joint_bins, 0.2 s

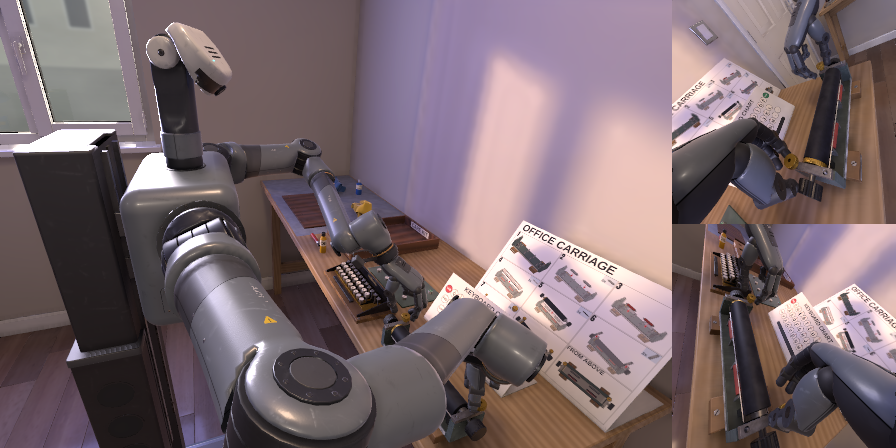R joints 21 95 -36 118 101 -39 -22, 508 -330 99, -1 -2 -100, 69 72 -2, 31, tips 14 19 125, 25 67 125, 6 66 124, -13 40 67. L joints 82 44 -95 117 40 -49 68, 502 -84 100, 3 1 -100, -73 68 -1, 26, tips 17 -27 124, 26 -74 126, 6 -66 125, -13 -40 67. Torso joints 639. Base. Camera 90 -659 630, 33 85 -41, 94 -34 5

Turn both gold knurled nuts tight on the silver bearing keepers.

112 154 135 137 156 143 109 56 130 130 127 128 128 128 128 128 128 128 128 128 133 119 126 133 124 119 141 61 128 128 128 128 129 128 128 128 128 128 128 128 126 128 128 128
